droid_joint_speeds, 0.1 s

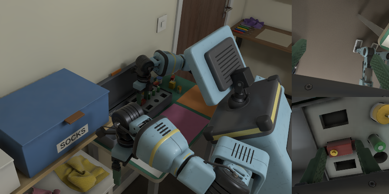R joints 135 17 -85 72 -84 99 -115, 612 -92 78, 0 1 -100, -17 -99 -1, 49. L joints 40 126 14 102 129 -97 18, 404 450 232, 0 0 -100, 0 -100 0, 110. Torso joints 245. Base. Camera 112 1002 966, 33 -74 -59, -90 -44 6

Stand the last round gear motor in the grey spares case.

[0.09, -0.03, 0.04, -0.08, 0.05, 0.09, -0.03, 0.55, 0.00, 0.00, 0.00, 0.00, 0.00, 0.00, 0.00, 0.00, 0.000, 0.000, 0.000, 0.00]
